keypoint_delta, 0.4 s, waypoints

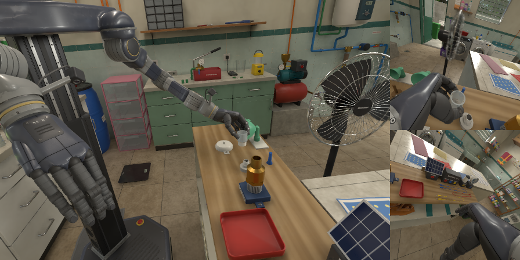R -200 228 255, 0 100 0, 83 0 -56, 96, tips 15 -12 123, 21 106 124, 4 106 125, -13 107 122, -28 104 102. L 160 379 708, 38 64 -66, -87 1 -50, 34, tips 15 -22 124, 21 -70 126, 4 -70 126, -12 -64 122, -28 -66 109. Base. Camera 501, -3 44 90, 100 7 0

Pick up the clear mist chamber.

R500500500 L449497575532499516501499508t500480495i499514497m500507498r500500500l500500500
